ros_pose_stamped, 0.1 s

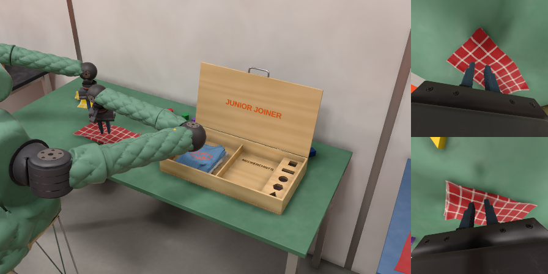R 623 86 91, 11 6 -99, -55 84 -1, 22. L 718 254 99, -8 -5 -100, 59 -81 -1, 22. Base. Camera -533 -1178 1172, 70 43 -56, 52 -85 0
right_pose: {position: {x: 0.6228, y: 0.0858, z: 0.0911}, orientation: {x: -0.284, y: 0.957, z: 0.013, w: 0.059}}
right_gripper: {position: 0.0221}
left_pose: {position: {x: 0.7183, y: 0.2540, z: 0.0993}, orientation: {x: 0.950, y: 0.310, z: -0.046, w: 0.010}}
left_gripper: {position: 0.0220}
base: {forward: 0.0000, left: 0.0000, turn_left: 0.000}

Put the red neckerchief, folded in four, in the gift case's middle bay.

right_pose: {position: {x: 0.6261, y: 0.0990, z: 0.0894}, orientation: {x: -0.225, y: 0.972, z: 0.009, w: 0.065}}
left_pose: {position: {x: 0.7269, y: 0.2350, z: 0.0964}, orientation: {x: 0.969, y: 0.242, z: -0.053, w: 0.007}}
base: {forward: 0.0000, left: 0.0001, turn_left: 0.000}
